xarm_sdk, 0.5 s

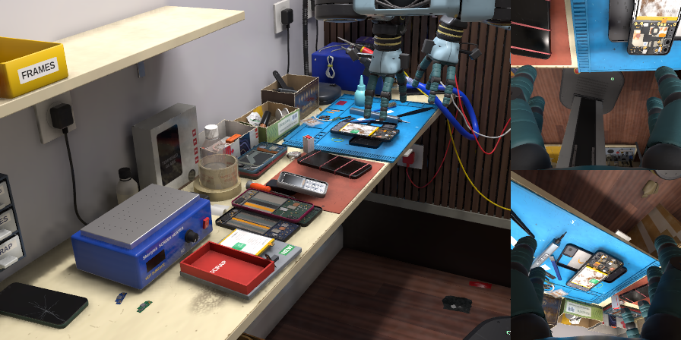R 409 -118 111, 17 20 -97, -76 65 0, 112, tips 19 -66 131, 19 66 131, -19 66 131, -19 -66 131. L 414 65 127, 0 0 -100, 24 -97 0, 112, tips 19 66 131, 19 -66 131, -19 -66 131, -19 66 131. Base. Camera -414 1280 645, 66 -63 -42, -71 -71 -5
right.set_servo_cartesian([408.6, -117.8, 111.0, 179.8, 15.1, -130.8])
right.set_gripper_position(850)
right.move_thumb(18.6, -65.9, 131.1)
right.move_index(18.6, 65.8, 131.2)
right.move_middle(-18.6, 65.8, 131.2)
right.move_ring(-18.6, -65.8, 131.2)
left.set_servo_cartesian([414.4, 64.8, 126.6, -179.8, 0.1, 14.2])
left.set_gripper_position(850)
left.move_thumb(18.6, 66.1, 131.1)
left.move_index(18.6, -66.1, 131.0)
left.move_middle(-18.6, -66.1, 131.0)
left.move_ring(-18.6, 66.1, 131.0)
base.move(0.0, 0.0, 0.0)

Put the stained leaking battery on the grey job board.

right.set_servo_cartesian([407.1, -115.3, 112.1, 180.0, 15.0, -130.7])
right.move_thumb(18.6, -65.8, 131.2)
right.move_index(18.6, 65.7, 131.2)
right.move_middle(-18.6, 65.7, 131.2)
right.move_ring(-18.6, -65.7, 131.2)
left.set_servo_cartesian([412.8, 67.4, 127.1, -180.1, 0.0, 14.2])
base.move(37.5, 5.2, -0.4)
